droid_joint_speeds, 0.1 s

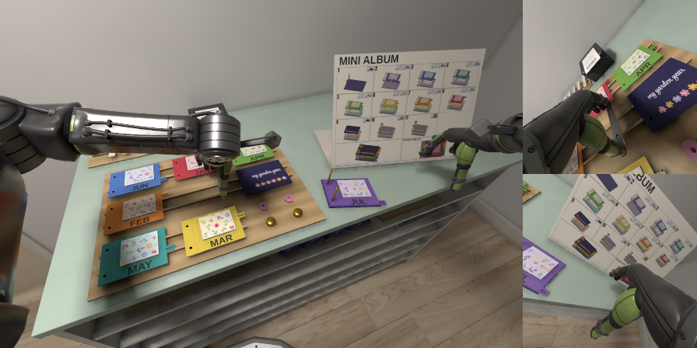R joints 101 73 -97 101 79 -59 24, 523 -371 897, 0 0 -100, 99 13 0, 96, tips 15 -12 123, 24 106 124, 6 106 125, -10 40 66, -21 39 60. L joints 97 35 -100 114 58 -95 100, 481 149 852, -5 10 -99, -92 -39 1, 84, tips 15 1 125, 21 -100 126, 4 -96 126, -12 -95 122, -28 -97 106. Torso joints 300. Base. Head 6 46. Camera 102 7 1270, 69 7 -72, 10 -100 0

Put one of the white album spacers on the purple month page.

[-0.01, 0.00, 0.01, -0.01, 0.00, 0.00, 0.00, 0.00, 0.000, 0.000, 0.000, 0.000, 0.000, 0.000, 0.000, 0.000, 0.000, 0.000, 0.000, 0.000, 0.000, 0.000, 0.000, 0.09, -0.47, 0.22, -0.26, 0.21, -0.17, -0.06, 0.28, 0.000, 0.000, 0.000, 0.000, 0.000, 0.000, 0.000, 0.000, 0.000, 0.000, 0.000, 0.000, 0.000, 0.011, 0.010, 0.000, 0.000, 0.000, 0.00, 0.00, 0.00]
